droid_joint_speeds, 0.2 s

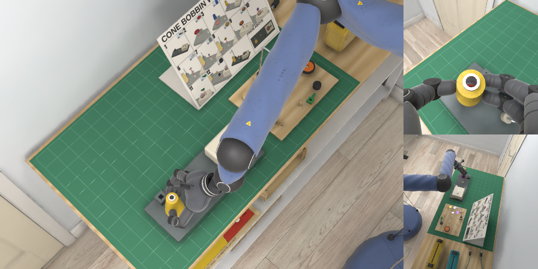R joints 96 15 -106 97 -57 -32 -117, 895 125 965, 60 18 -78, 26 -97 -2, 36, tips 0 -32 159, 15 25 160, -15 29 161. Torso joints 723. Base. Camera 603 506 2366, 18 -39 -90, -95 -30 -6

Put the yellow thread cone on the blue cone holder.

[-0.02, -0.01, -0.01, -0.02, 0.03, -0.01, -0.02, 0.86, 0.000, 0.000, 0.000, 0.000, 0.000, 0.000, 0.000, 0.000, 0.000, 0.000, 0.000, 0.000, 0.00]
